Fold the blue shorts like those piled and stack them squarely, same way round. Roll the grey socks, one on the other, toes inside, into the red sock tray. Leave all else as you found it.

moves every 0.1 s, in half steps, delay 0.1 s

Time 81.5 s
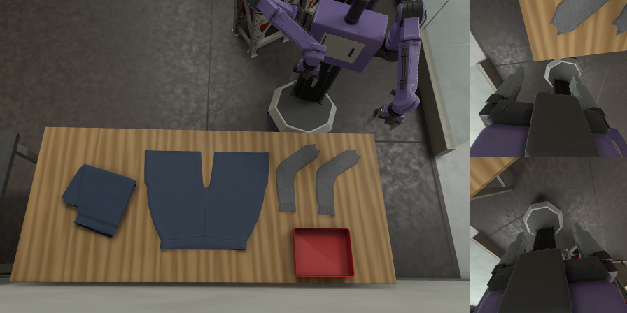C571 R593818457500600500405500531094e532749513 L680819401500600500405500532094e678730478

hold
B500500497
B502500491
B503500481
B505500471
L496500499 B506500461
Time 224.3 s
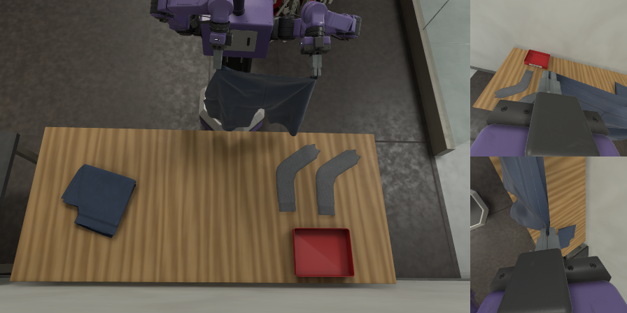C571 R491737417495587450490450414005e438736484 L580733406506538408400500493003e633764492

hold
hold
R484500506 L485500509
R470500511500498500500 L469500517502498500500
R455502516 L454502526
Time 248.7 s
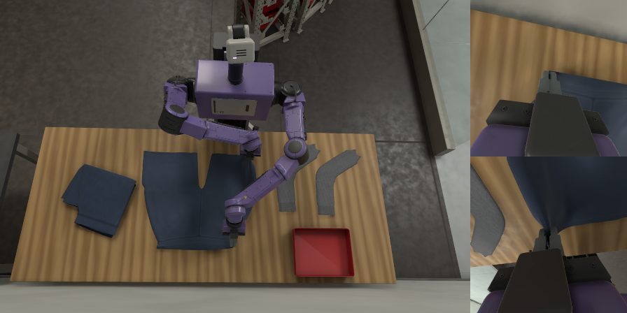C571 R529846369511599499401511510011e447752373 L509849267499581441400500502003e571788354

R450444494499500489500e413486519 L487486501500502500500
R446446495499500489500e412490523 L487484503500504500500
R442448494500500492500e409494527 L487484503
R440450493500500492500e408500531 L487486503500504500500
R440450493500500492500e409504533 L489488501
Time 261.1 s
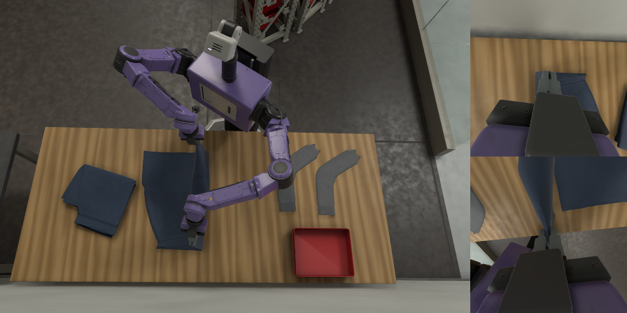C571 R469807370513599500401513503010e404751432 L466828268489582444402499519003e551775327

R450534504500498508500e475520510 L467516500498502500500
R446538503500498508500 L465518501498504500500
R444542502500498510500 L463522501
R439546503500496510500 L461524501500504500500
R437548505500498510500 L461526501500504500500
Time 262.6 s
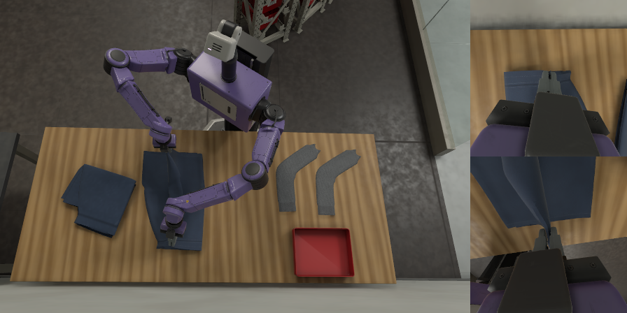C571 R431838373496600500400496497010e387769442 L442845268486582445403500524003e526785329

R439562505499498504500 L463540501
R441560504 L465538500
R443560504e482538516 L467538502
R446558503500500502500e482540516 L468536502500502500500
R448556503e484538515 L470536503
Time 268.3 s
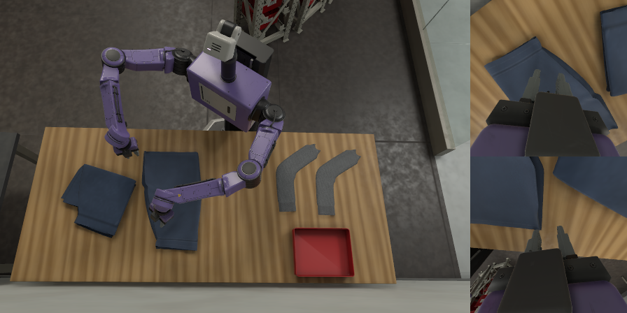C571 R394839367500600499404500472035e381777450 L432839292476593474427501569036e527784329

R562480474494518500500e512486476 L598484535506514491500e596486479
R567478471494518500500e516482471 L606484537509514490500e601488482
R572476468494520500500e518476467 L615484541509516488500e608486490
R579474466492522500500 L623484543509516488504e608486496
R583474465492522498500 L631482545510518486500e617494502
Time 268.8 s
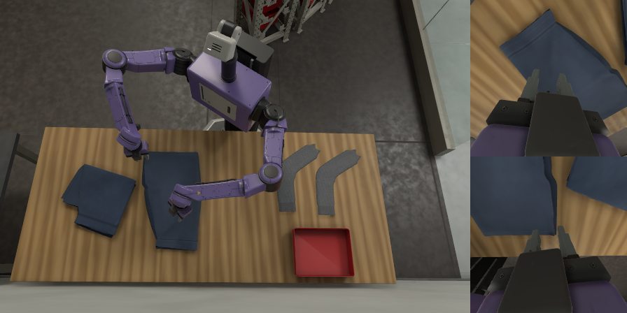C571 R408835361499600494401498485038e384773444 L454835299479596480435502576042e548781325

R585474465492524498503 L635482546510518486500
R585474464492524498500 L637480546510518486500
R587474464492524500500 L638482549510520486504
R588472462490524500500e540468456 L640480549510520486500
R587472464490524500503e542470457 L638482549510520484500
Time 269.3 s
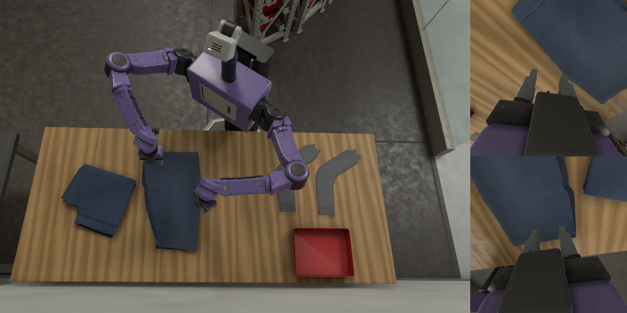C571 R426830353498599489400498502041e392766435 L482832308486598488446502584046e572781329

R583472465490524500500e544472457 L637482546510518484500
R580474466492522500500e549470459 L631482545510518486503
R579474466492522500500e551472461 L625482544510516486500
R576476467492520500500 L619484542509516488500
R569476470492520498500 L612484538509516488500
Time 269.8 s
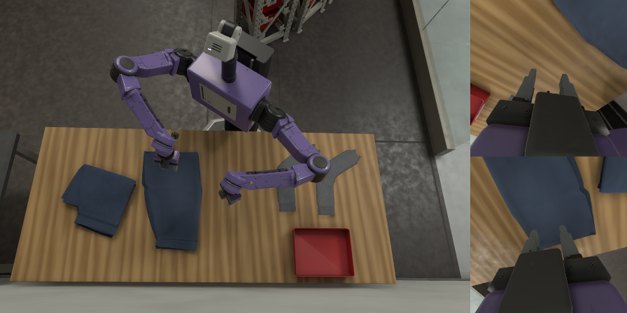C571 R442824346495599484402498519044e402760426 L508828317493600495456502590049e593786338

R562480474494518499503 L603486534509514488503
R555482477494516499500 L589488530507512489500
R546484481494512499500 L576490525506510491500
R532490487496508499500 L551492517504508493500
R516494494
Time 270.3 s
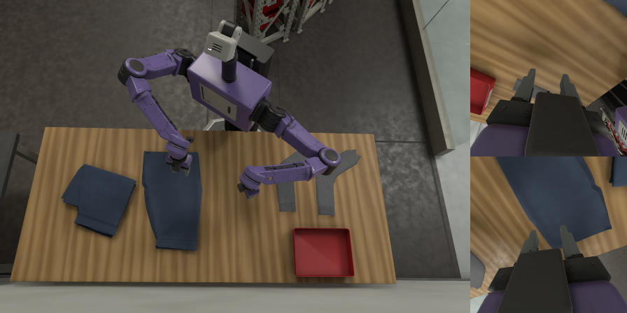C571 R453821341494598480404500529047e410756421 L526826323499600499464500593052e604793347

R505498497 L509498504
hold
hold
hold
hold
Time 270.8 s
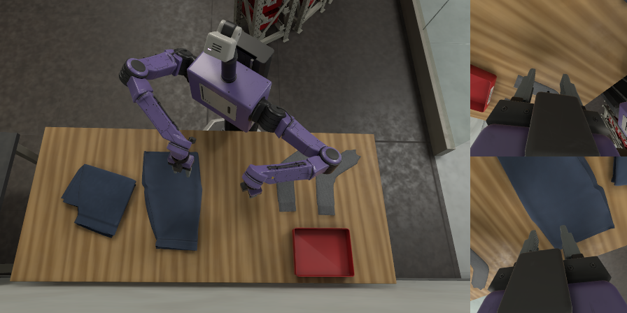C571 R454820341494598480405500530047e411755421 L527825324500600500465500594052e604793348

hold
hold
B500500497
B501500488
B502500474
L496500499 B504500460
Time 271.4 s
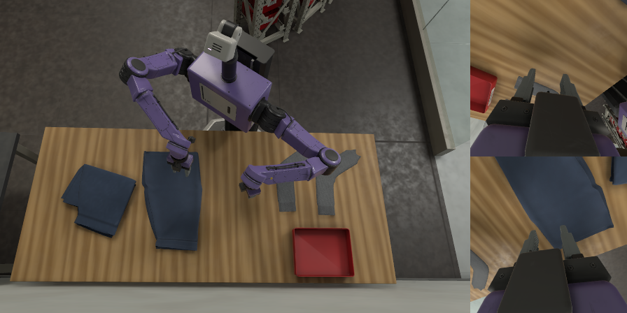C571 R451820342493598480406500533047e410755424 L523826323500600500468500595052e601793344

R496500501 B505500448
R495500503 B505500438
Re494504500 L496498501 B505500431
B506500426
R500500502 B507499423
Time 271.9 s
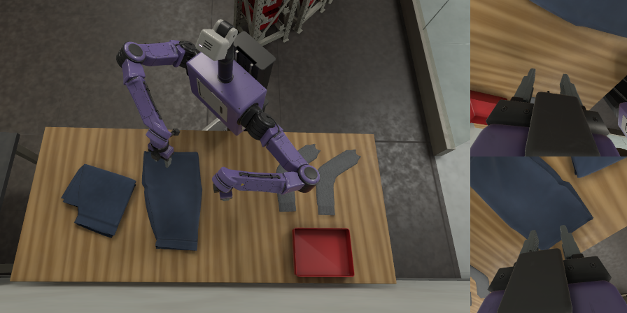C571 R427820357489598483416500554047e405756445 L492825321500600500491500600052e573793324

R498502500500502500500 B507499422
B506500425
B506500431
B505500438
L502500500 B505500448
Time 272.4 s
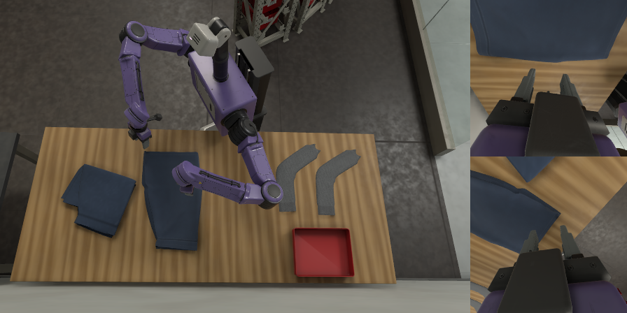C571 R404820379485598486433500574047e407756470 L458825327500600500517500599052e537793309

B504500460
L502500499 B503500473
R502498499 B501500486
R503498497500498502500 L507500498
L504500499 B500500499
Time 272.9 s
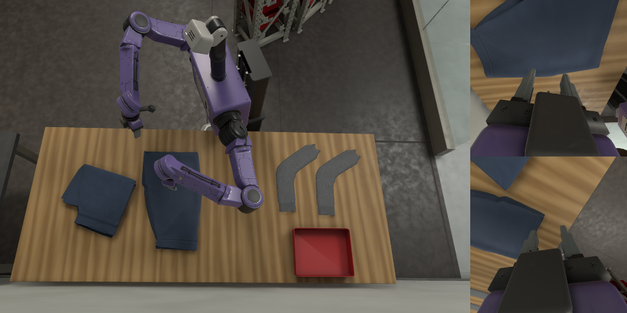C571 R397820388484598487440500580047e408756478 L447825331500600500526500597052e524793306

L502500499 B500500498
R500500500500500500500 B500500495
B500500493
B501500492
B501500491
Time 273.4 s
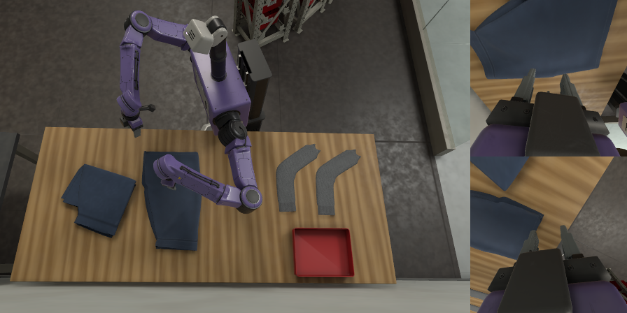C571 R397820390483598487441500581047e409756479 L445825332500600500528500596052e522793306

B501500489
B501500488
R500500502 B501500487
B501500486
B501500485
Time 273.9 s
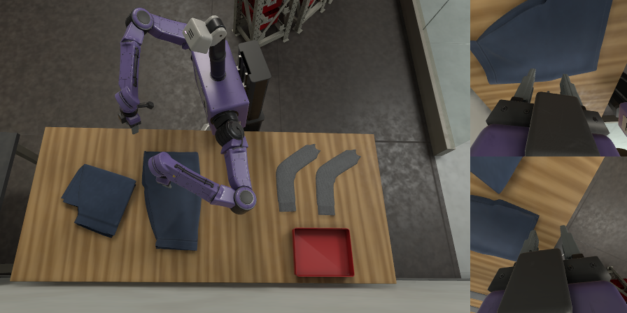C571 R394820394482598488445500583047e410756484 L440825335500600500532500595052e515793305

B502500484
B502500483
B502500482
B501500482
B501500482
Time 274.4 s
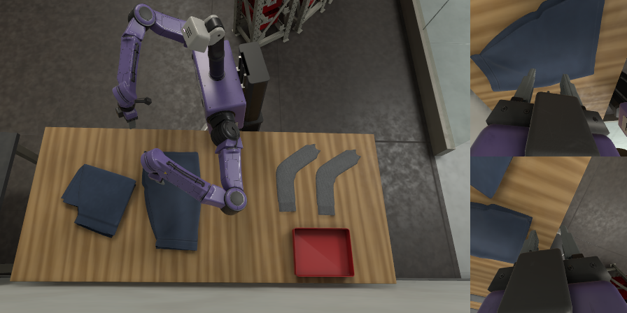C571 R390820401482598489450500587047e412756489 L432825339500600500538500593052e506793304

B501500482
B502500482
B502500482
B502500482
B501500482
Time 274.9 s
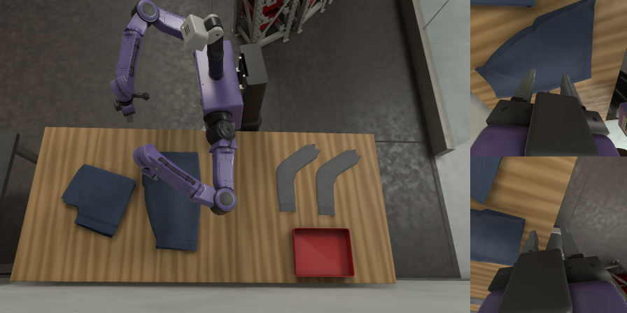C571 R387820408481598491456500590047e415756495 L425825343500600500544500590052e496793304

B501500483
B501500484
B502500485
B502500485
B501500486
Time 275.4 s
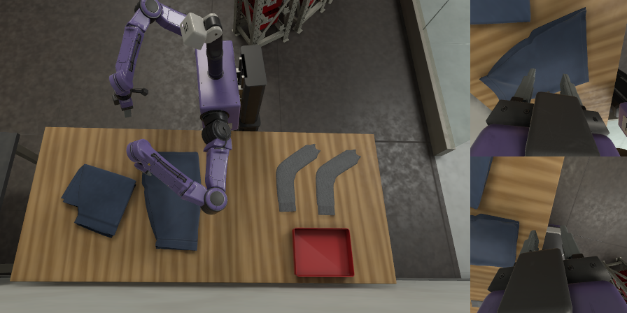C571 R385820415481598492461500592047e418756500 L419825348500600500549500587052e487793305

B501500487
B501500489
B501500490
B500500492
B500500493
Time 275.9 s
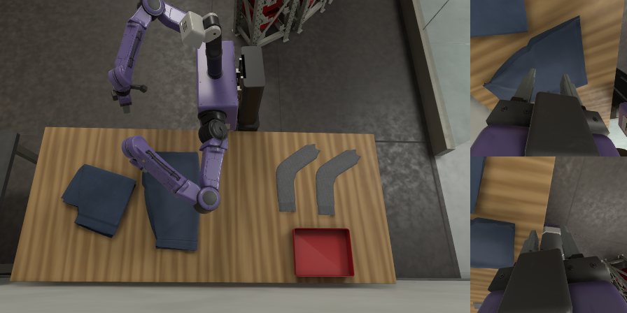C571 R383820420480598493465500594047e420756503 L415825351500600500552500585052e481793305

B501500494
B501500496
B500500498
hold
hold
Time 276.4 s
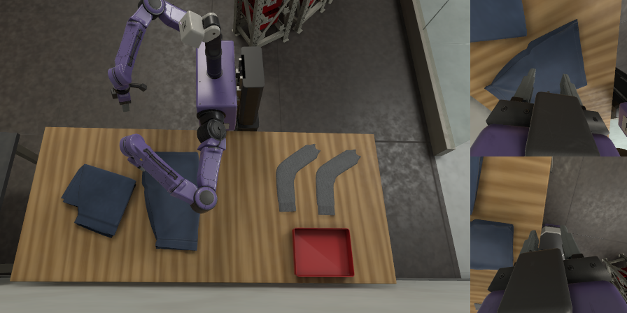C571 R383820421480598493466500594047e420756504 L413825352500600500554500584052e479793306

hold
hold
hold
hold
hold
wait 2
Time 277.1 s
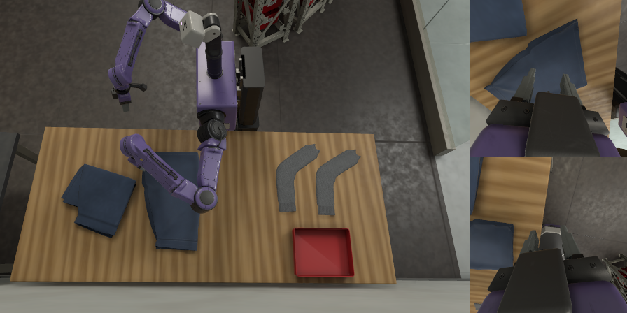C571 R383820421480598493466500594047e420756504 L414825352500600500553500585052e480793306

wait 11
B500500503
B500500512
B500500525
B500500537
R501500496 L503500497 B500500548
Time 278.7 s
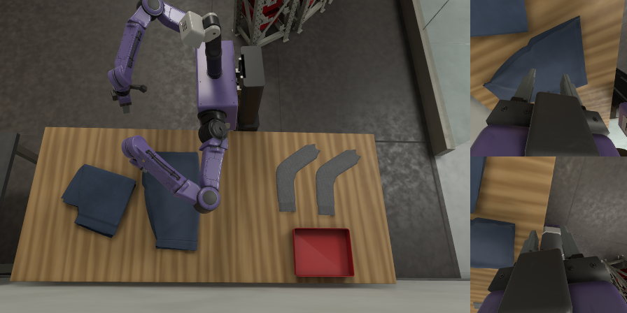C571 R384820416481598492462500592047e416756499 L418825349500600500549500587052e488793305

B500500557
B500500566
R502500499 L502500499 B500500572
B500500577
B500500579
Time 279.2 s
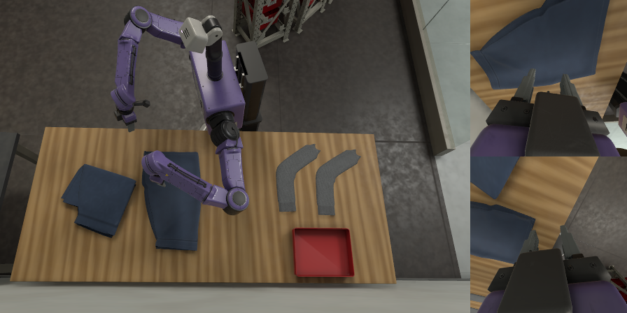C571 R393820390483598488442500581047e405756477 L441825332500600500528500596052e522793306

B500500580
B500500579
B500500575
B500500570
B500500563
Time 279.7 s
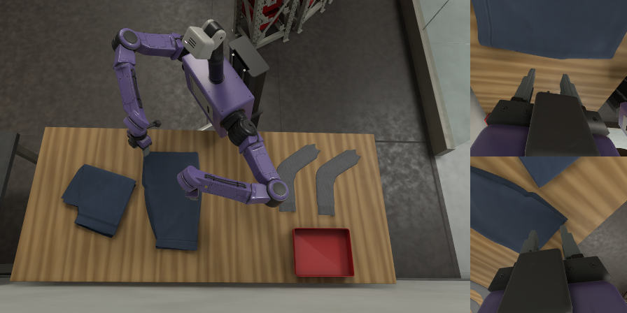C571 R412820361487598483421500561047e399756449 L474826319500600500500500600052e558793317

B500500554
B500500544
L498498501 B500500533
R498500501 B500500521
L496500501 B499500508
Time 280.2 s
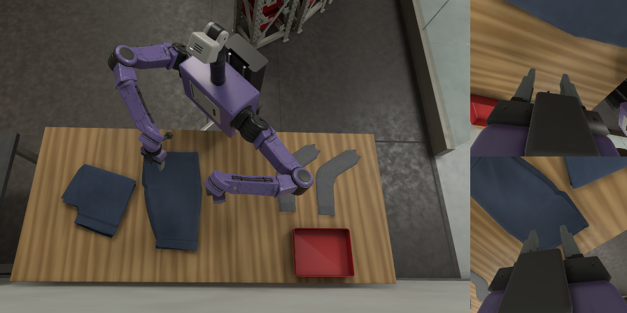C571 R426820347490598481412500547047e399756433 L495825317500600500483500599052e576793327

R495500503 L496500501 B490500501
B475500499
R502496507 B461500499
B455500500
B457500500
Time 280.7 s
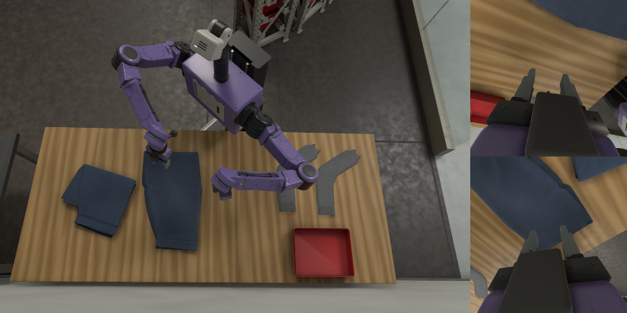C571 R434821355490598482412500547047e408756444 L503826325500600500483500598052e585793337

B467500500
B483500499
B496500495
B501500486
B501500474
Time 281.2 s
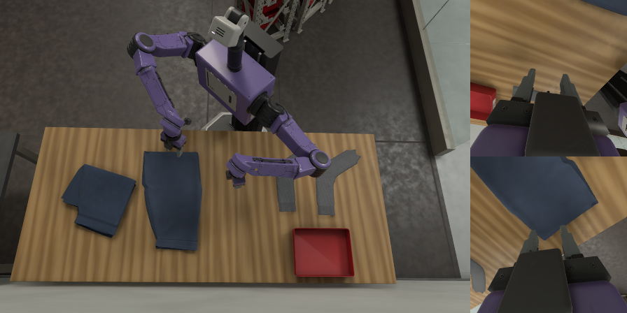C571 R442820364490598481412500547047e414756451 L511825333500600500483500599052e590793342

L499498504 B501500462
R500496506 B500500452
B500500443
L496500499 B500500435
R498500501 B500500429
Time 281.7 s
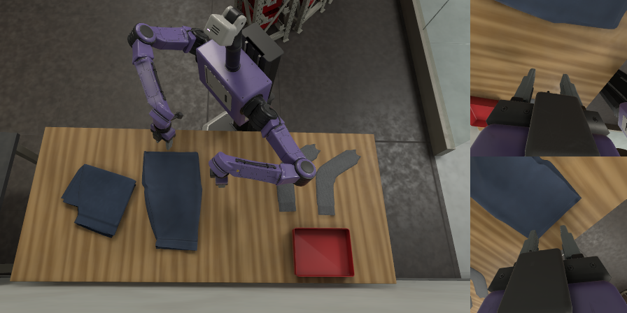C571 R428820377487598483421500561047e415756470 L490825336500600500500500600052e568793330

B500500424
B500500421
R500500502 L500500502 B500500419
B500500419
B500500420
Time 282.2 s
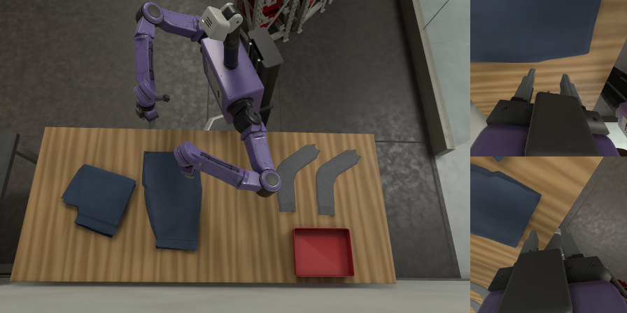C571 R409820406483598488441500581047e423756499 L457825348500600500528500596052e529793321

B500500423
B500500429
B500500435
B500500443
B500500452
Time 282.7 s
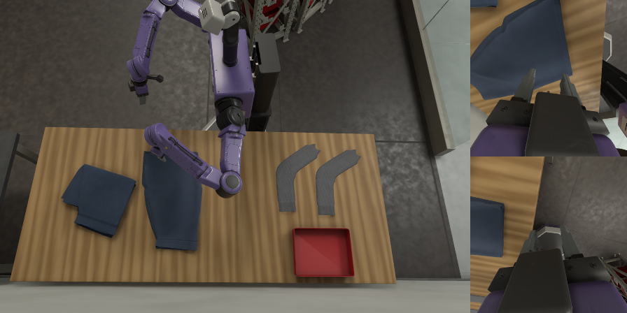C571 R399820436480598492465500594047e437756521 L431826367500600500552500585052e495793322

R500500498 B500500462
L502498499 B500500473
R501500496 B500500485
L503500497 B502500495
B509500500
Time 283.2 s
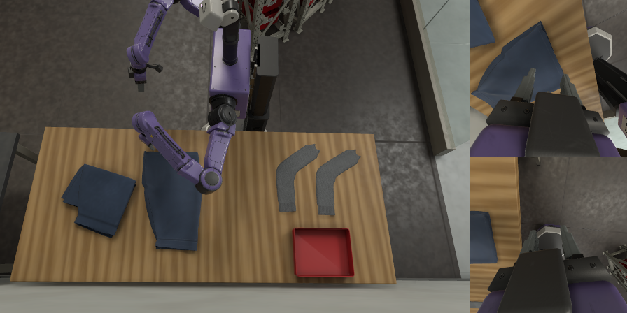C571 R398820448480598494475500597047e442756527 L422825377500600500561500579052e483793324

B521500501
B535500500
B546500500
B555500500
B561500500
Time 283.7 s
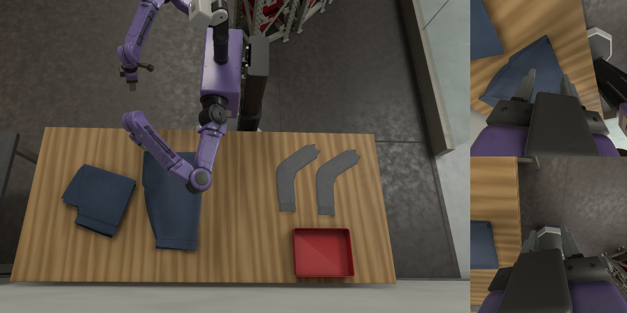C571 R382820449479598495475500597047e423756528 L406825377500600500561500579052e464793325

B564500500
B565500500
B564500500
B560500500
B552500500
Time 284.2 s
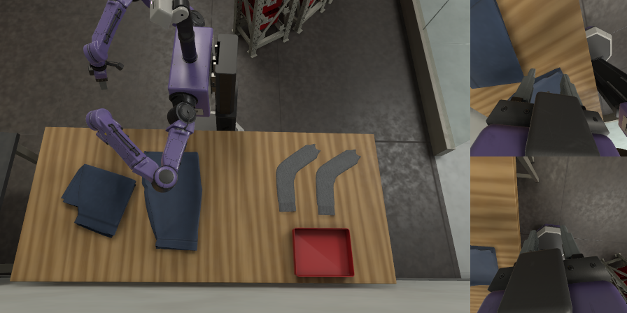C571 R348821450480598495475500597047e390756529 L372826379500600500561500579052e431793326

B542500500
R506496500 B531500500
B518500501
B507500502
B501500506
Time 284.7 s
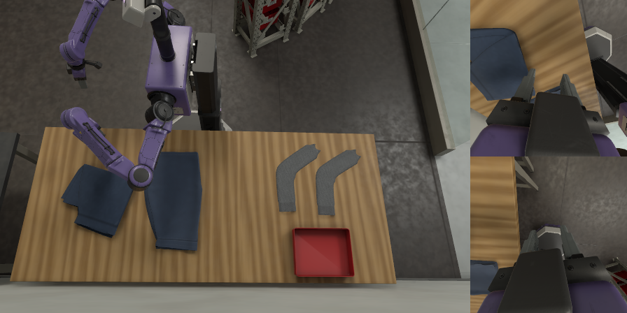C571 R330821451480598495475500597047e375756530 L355826379501600500561500579052e417793327

B500500514
B501500524
L499500498 B503500534
R499500498 B504500542
R501500496 B505500549
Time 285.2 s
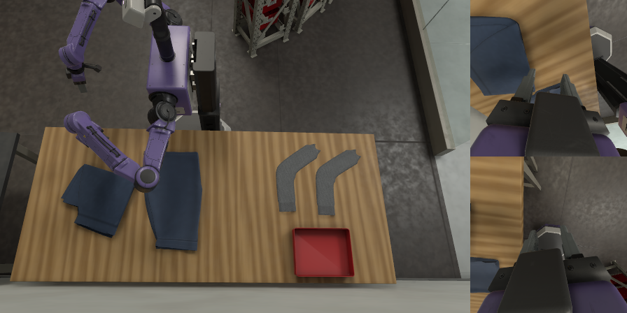C571 R331820441480598493467500594047e368756522 L361825372500600500554500584052e429793324

B505500556
L502500499 B505501563
B506501568
B507501573
B507501577
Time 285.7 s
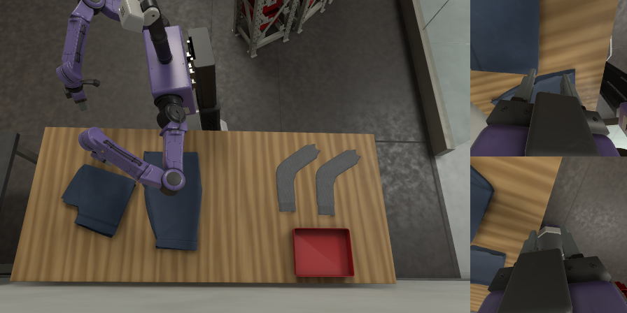C571 R335820415482598489447500585047e353756501 L380825354500600500534500594052e458793323

B507501581
B507501582
B507501584
L502500500 B507501584
B508501584
